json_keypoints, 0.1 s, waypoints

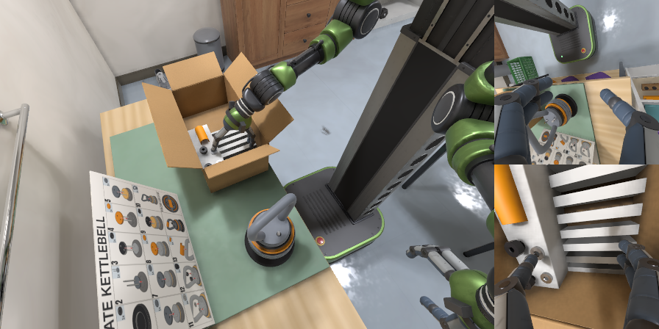R 447 -172 126, 25 -1 -97, -97 3 -25, 119, tips 0 -68 146, 12 68 147, -12 68 147. L 264 390 263, -15 -40 -90, 30 85 -43, 70, tips 0 44 145, 12 -43 147, -12 -43 147. Base. Camera 575 333 776, -18 -52 -83, -92 40 -5
{"right": {"points": [417.6, -170.4, 242.7, 514.2, -174.0, 143.4, 379.8, -169.9, 109.3], "thumb": [0.0, -67.7, 146.0], "index": [11.5, 68.0, 146.9], "middle": [-11.5, 68.0, 147.0]}, "left": {"points": [281.9, 438.5, 371.9, 278.1, 428.4, 244.3, 250.8, 352.1, 282.5], "thumb": [0.0, 43.9, 145.5], "index": [11.5, -42.8, 146.7], "middle": [-11.5, -42.8, 146.7]}, "base": [0.0, 0.0, 0.000]}

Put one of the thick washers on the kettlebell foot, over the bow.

{"right": {"points": [417.8, -171.3, 246.7, 514.4, -174.7, 147.2, 379.7, -170.7, 113.4], "thumb": [0.0, -68.3, 145.9], "index": [11.5, 68.6, 146.4], "middle": [-11.5, 68.7, 146.3]}, "left": {"points": [282.0, 438.8, 371.7, 278.5, 428.6, 244.1, 251.6, 352.4, 282.2], "thumb": [0.0, 44.0, 145.5], "index": [11.5, -43.1, 146.7], "middle": [-11.5, -43.1, 146.7]}, "base": [-0.2, -0.2, 0.000]}
